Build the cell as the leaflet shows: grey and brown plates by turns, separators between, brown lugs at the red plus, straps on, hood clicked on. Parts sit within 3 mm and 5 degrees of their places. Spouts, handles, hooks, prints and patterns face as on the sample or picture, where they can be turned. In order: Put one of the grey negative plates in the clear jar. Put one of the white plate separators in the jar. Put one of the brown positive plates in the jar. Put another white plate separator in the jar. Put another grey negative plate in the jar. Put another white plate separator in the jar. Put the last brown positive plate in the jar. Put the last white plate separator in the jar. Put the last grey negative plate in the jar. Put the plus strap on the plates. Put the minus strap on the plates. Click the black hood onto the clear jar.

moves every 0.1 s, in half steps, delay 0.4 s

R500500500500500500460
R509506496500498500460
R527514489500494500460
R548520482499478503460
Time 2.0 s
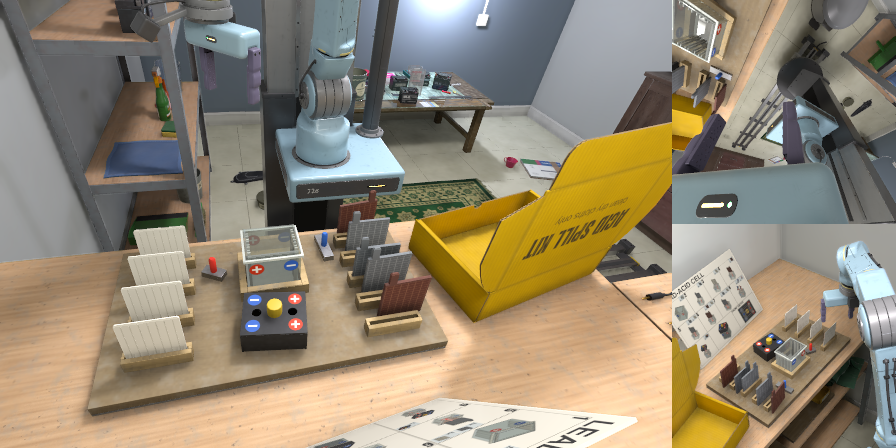C539 R455557400497600499412498548072e503493466

R564524474496456505469
R574526470493436504500
R574524467492422506500
R574520467489414505500
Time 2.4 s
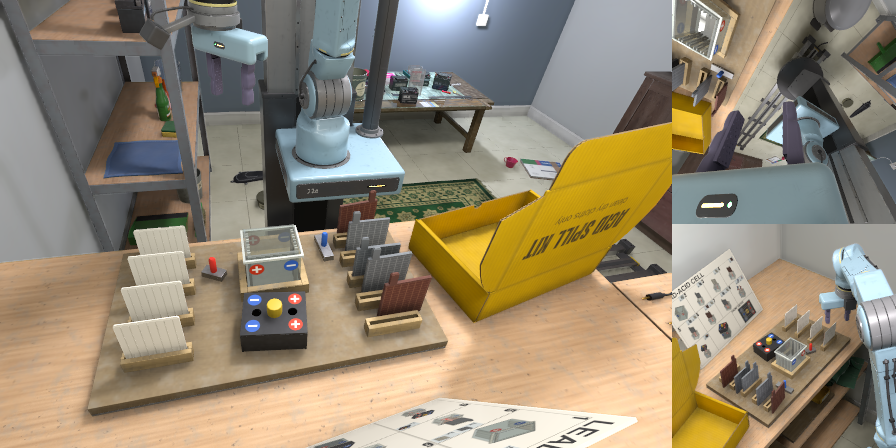C539 R458559399497600499411498546048e504493466

R575520469488412501500
R574520470488414496500
R575522471489414495500
R578524472492412491500
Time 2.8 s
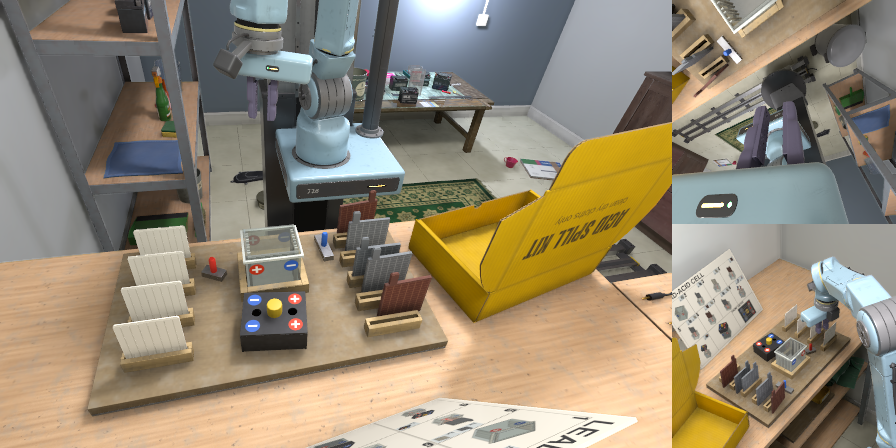C539 R473564393495600493400495503017e506492469

R576526473494412487500
R571530474495414486500
R566534477498416487500
R563540479501418487500
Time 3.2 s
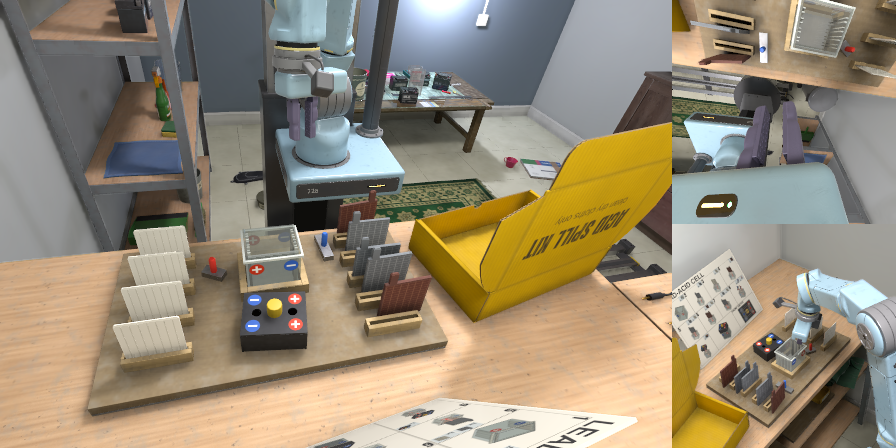C539 R492569385506598483425493434017e506492469

R556546484504422488500
R545552489503434491500
R530556492503456493500
R518550495503474498500
